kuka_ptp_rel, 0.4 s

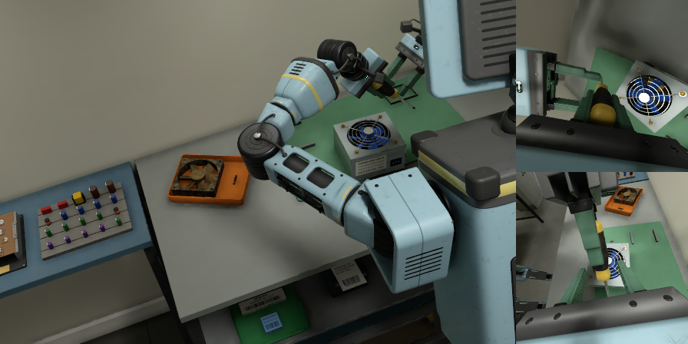R joints 114 22 -86 74 126 -65 123, 557 22 245, -13 71 -70, 98 20 2, 55. L joints 112 37 -79 95 -74 63 -115, 547 56 253, 11 -64 -76, -13 75 -65, 31. Torso joints 441. Base. Camera -572 575 1235, 69 -10 -71, -26 -96 -13

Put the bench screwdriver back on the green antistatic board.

R: PTP_REL {A1 -0.91, A2 -1.23, A3 -0.57, A4 -0.23, A5 -0.66, A6 1.46, A7 0.12}
L: GRIP(0.0)
